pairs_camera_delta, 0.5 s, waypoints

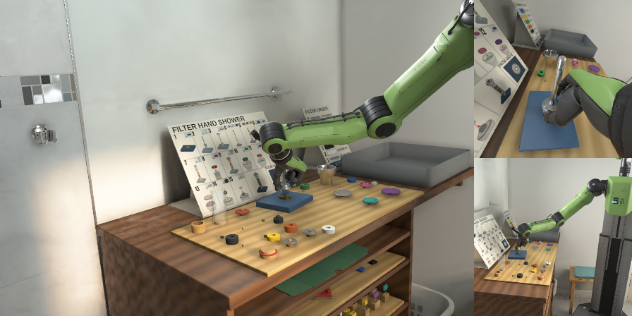R 146 84 1286, -16 83 54, 86 -16 49, 22, tips 14 22 124, 16 72 125, 6 45 63, -10 43 56. Base. Camera 427, -6 -98 -21

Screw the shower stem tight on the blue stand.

position x=+1 y=+0 z=+3 rotation rx=+2.9 ry=-25.8 rz=-0.8 grip=+13 thumb thumb_x=+1 thumb_y=-9 thumb_z=+0 index index_x=+0 index_y=+9 index_z=+0 middle middle_x=+0 middle_y=-1 middle_z=+4 ring ring_x=+0 ring_y=-1 ring_z=+4 | base forward=+0 left=+0 turn_left=+0.0
